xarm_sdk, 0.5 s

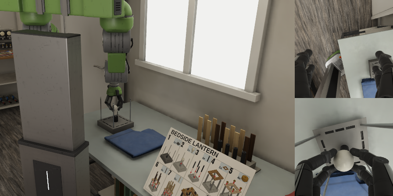R 549 39 123, -2 -3 -100, 78 -62 1, 25, tips 18 -21 145, 18 20 145, -18 19 146, -18 -19 146. L 470 423 339, 0 -1 -100, 75 -66 0, 126, tips 18 74 147, 18 -74 147, -18 -74 147, -18 74 147. Base. Camera -1012 -714 826, 89 30 -34, 34 -94 4
right.set_servo_cartesian([549.5, 38.7, 123.3, 179.7, 1.8, 51.7])
right.set_gripper_position(168)
right.move_thumb(18.3, -20.8, 145.3)
right.move_index(18.4, 20.1, 145.5)
right.move_middle(-18.4, 19.0, 145.6)
right.move_ring(-18.4, -19.2, 145.9)
left.set_servo_cartesian([469.8, 422.7, 338.9, 179.8, 0.4, 48.8])
left.set_gripper_position(850)
left.move_thumb(18.4, 74.0, 146.6)
left.move_index(18.4, -74.1, 146.5)
left.move_middle(-18.4, -74.1, 146.5)
left.move_ring(-18.4, 74.1, 146.5)
base.move(0.0, 0.0, 0.0)

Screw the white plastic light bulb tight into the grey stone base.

right.set_servo_cartesian([548.9, 38.7, 118.7, 179.2, 1.6, 51.6])
right.set_gripper_position(60)
right.move_thumb(18.3, -10.3, 141.8)
right.move_index(20.4, 4.0, 139.4)
right.move_middle(-16.4, 5.8, 140.7)
right.move_ring(-16.4, -6.2, 141.1)
left.set_servo_cartesian([469.7, 422.5, 339.0, 179.9, 0.4, 48.8])
